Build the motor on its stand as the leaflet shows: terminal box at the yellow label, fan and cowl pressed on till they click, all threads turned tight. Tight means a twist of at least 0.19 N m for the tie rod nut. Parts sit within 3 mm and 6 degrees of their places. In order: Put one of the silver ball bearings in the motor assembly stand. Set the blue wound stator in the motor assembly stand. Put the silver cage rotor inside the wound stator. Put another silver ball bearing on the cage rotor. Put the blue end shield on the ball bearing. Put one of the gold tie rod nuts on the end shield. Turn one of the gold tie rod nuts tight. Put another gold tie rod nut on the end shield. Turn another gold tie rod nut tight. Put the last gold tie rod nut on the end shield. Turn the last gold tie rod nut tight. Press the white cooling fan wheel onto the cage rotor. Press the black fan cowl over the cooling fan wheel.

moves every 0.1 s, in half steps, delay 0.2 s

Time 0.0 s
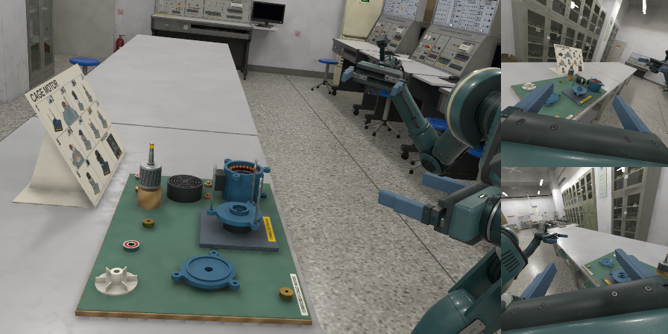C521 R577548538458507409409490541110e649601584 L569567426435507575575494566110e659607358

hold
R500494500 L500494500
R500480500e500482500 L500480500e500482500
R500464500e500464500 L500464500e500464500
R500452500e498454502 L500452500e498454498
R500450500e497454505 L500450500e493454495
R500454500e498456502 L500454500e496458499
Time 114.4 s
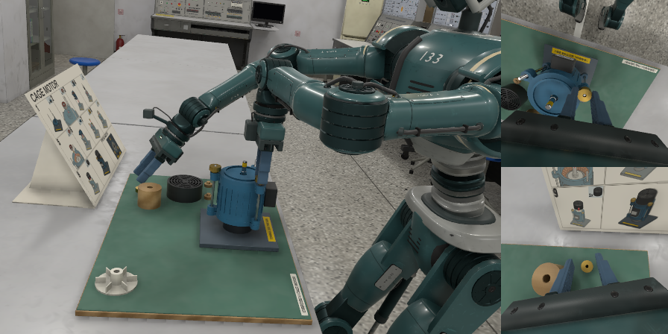C521 R444623539443579480465499594041e531548591 L519596489501600500491500400024e543541417

L502500500500590500500
L502500500500554500500
L502500500498520500500
hold
hold
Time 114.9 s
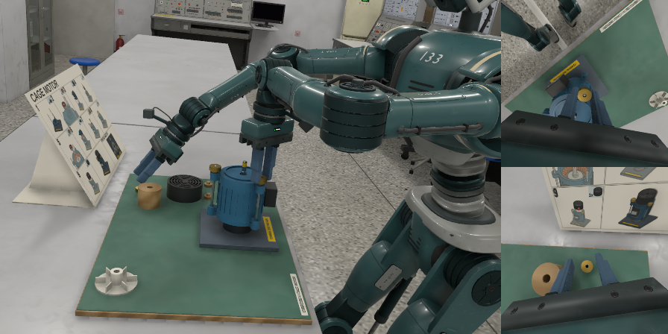C521 R444623539443579480465499594041e531548591 L519596489501600500427500432024e543540417

L502500500500500500510
hold
hold
hold
L498500500500478500500
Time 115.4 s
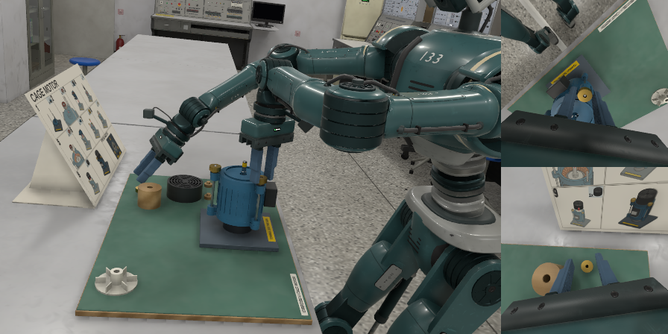C521 R444623539443579480465499594041e531548591 L519596489501600500426500433034e542540417

L500500500500442500500
L500500500500412500500
L500500500500398500500e500500500
L500500500500390500500
L500500500500388500500
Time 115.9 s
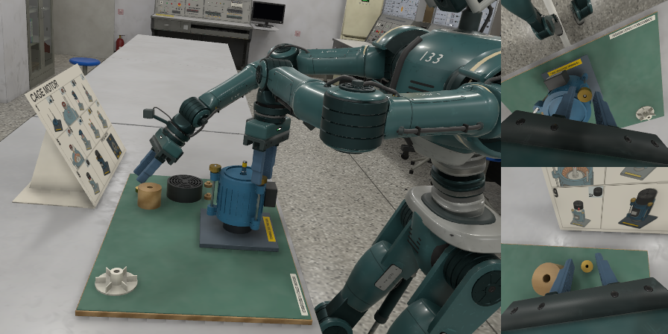C521 R444623539443579480465499594041e531548591 L519596489501600499456500410034e542541417

L500500500500390500500
L498500500500390500500
L500500500500388500500
L500500500500388500500e500496498
L500500500500388500500
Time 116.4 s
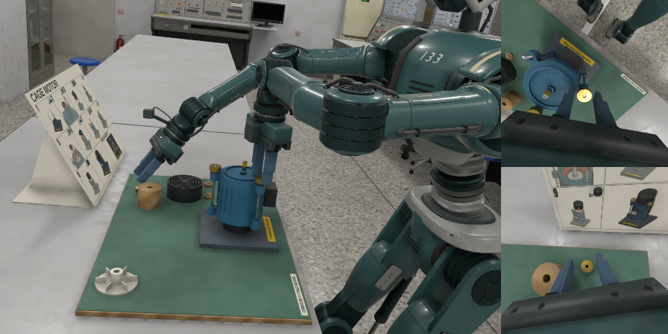C521 R444623539443579480465499594041e531548591 L519596489501600499554499416034e542541417

L500500500500388500500
L500500500500388500500
L500500500500388500500
L500500500500388500500
L500500500500388500500
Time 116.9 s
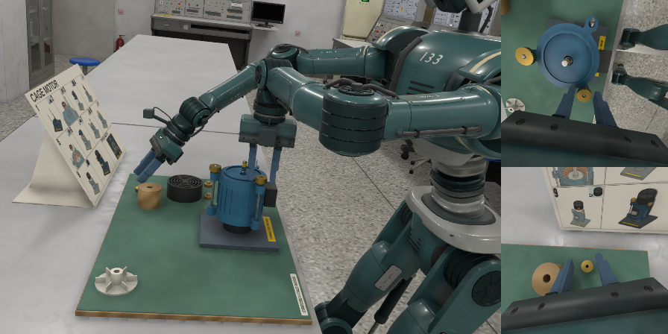C521 R444623539443579480465499594041e530548591 L519596489501600499600499505034e542542417

L500500500500388500500
L500500500500390500500
L500500500498388500500
L500500500498388500500
L500500500500388500500
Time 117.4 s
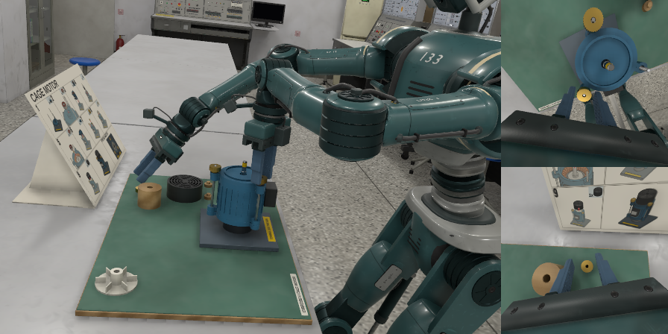C521 R444623539443579480465499594041e531548591 L519596489501600500536500593034e543544417

L500500500500390500500
L500500498500388500500
L500502500500390500500
L500502500498394500500
L500500500498400500500
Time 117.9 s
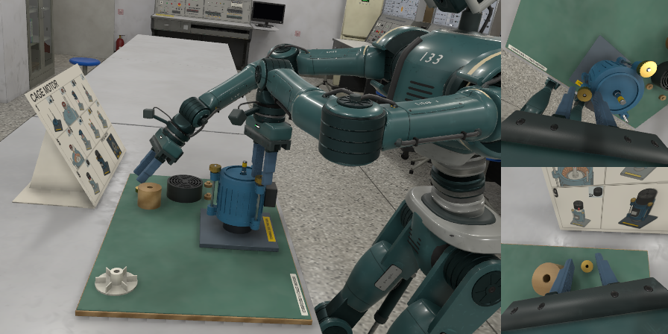C521 R444623539443579480465499594041e531548591 L519596489501600500446501584034e543545417

L500500500500426500500e500498500
L500500500500466500500
hold
L500500500500500500500
hold
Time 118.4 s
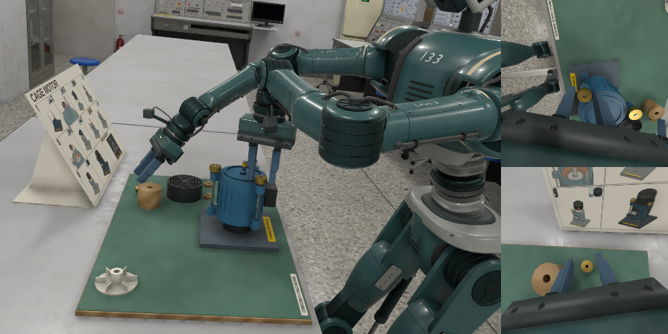C521 R444623539443579480465499594041e530548591 L519596489501600499403501526034e543546418

L500500500500500500477
hold
hold
hold
L500500500500520500500
